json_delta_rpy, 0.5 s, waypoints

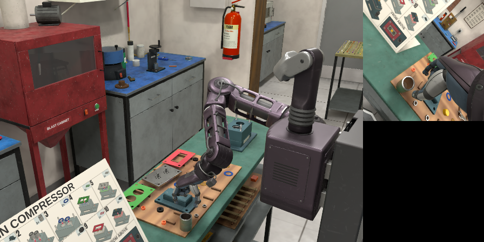R 335 117 96, 0 -1 -100, 94 35 0, 33, tips 12 8 104, 13 70 105, 5 37 62, -8 34 56, -18 33 50. Base. Camera -202 885 775, 54 -75 -39, -81 -59 0

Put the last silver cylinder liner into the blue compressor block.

{"arm": {"position": {"x": -6.1, "y": 8.9, "z": -1.4}, "rotation": {"roll": 0.2, "pitch": 0.2, "yaw": 0.6}, "grip": 0.41, "thumb": {"thumb_x": 0.1, "thumb_y": -0.1, "thumb_z": 0.0}, "index": {"index_x": 0.0, "index_y": 0.2, "index_z": 0.0}, "middle": {"middle_x": 0.0, "middle_y": 0.0, "middle_z": 0.1}, "ring": {"ring_x": 0.0, "ring_y": 0.0, "ring_z": -0.5}, "little": {"little_x": -0.1, "little_y": 0.0, "little_z": 0.5}}, "base": {"forward": 0.0, "left": -0.3, "turn_left": 0.0}}
